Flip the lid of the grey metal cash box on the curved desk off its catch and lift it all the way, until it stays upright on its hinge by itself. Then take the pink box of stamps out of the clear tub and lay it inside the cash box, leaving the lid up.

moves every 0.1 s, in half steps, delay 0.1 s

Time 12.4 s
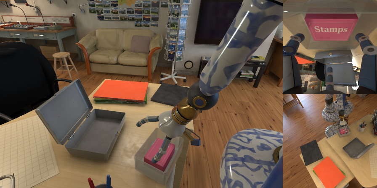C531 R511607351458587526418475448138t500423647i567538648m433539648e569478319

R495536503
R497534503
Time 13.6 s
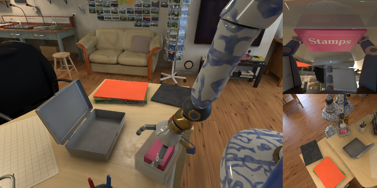C531 R510617352457587526418475448123t500431646i561536646m441534647e559484323

Rt500503502i490492503m506497502
R500494500t500506502i488492503m510494503
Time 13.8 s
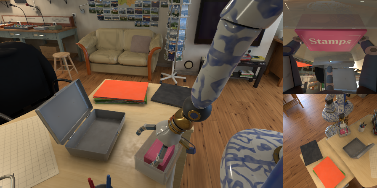C531 R510617352457587526418475448126t500430647i562536647m439535647e559484323

R500486500t500509501i488492501m510494501
R501472498t500511501i491491501m508496500
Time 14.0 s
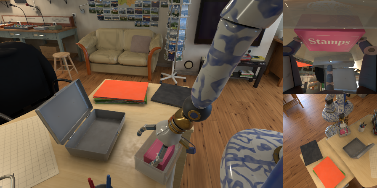C531 R510616352457587526418475448120t500429647i558536648m445532649e560484323

R501458498i493490501
R500448500i493488501
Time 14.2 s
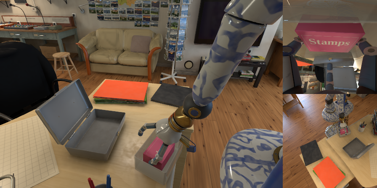C531 R510614352457587526418475448114t500431647i557537648m450529649e562482322

R500442500
R502440501
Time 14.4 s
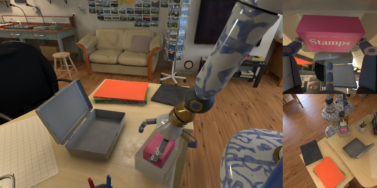C531 R510608352457587526418475448112t500432647i558537647m452528649e567479320

R502440501
R500456500t500507501i491487501
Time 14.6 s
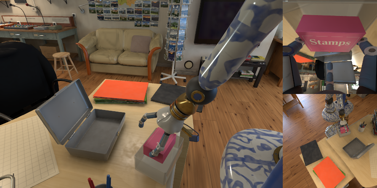C531 R510601352457587526418475448112t500432647i558537647m452528649e573475317

R498480499
hold
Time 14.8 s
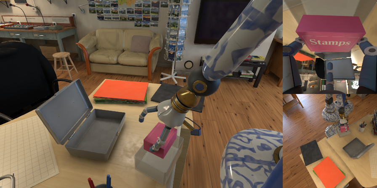C531 R510596352457587526418475448112t500432647i558537647m452528649e577473315

Ri492487501
hold
